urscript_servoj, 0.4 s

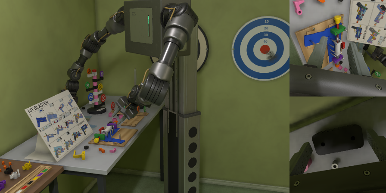R joints 26 65 -83 59 -22 -7 140, 315 -700 40, 15 -21 -97, -83 -56 0, 99. L joints 45 24 -123 118 21 -50 -45, 278 -24 179, 30 -64 -71, 30 -64 71, 37. Torso joints 932. Base. Camera 992 1447 716, -50 -83 -25, -85 52 -3
servoj([0.4508, 1.1404, -1.4561, 1.0284, -0.3847, -0.1279, 2.4440]) # right
rq_move(25) # right
servoj([0.7870, 0.4116, -2.1444, 2.0671, 0.3720, -0.8807, -0.7922]) # left
rq_move(168) # left
set_torso([0.932])
set_base([0.000, 0.000, 0.0000])

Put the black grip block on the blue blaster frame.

servoj([0.4454, 1.0975, -1.4558, 0.9509, -0.3745, -0.0978, 2.4271]) # right
set_base([0.000, 0.000, 0.0001])
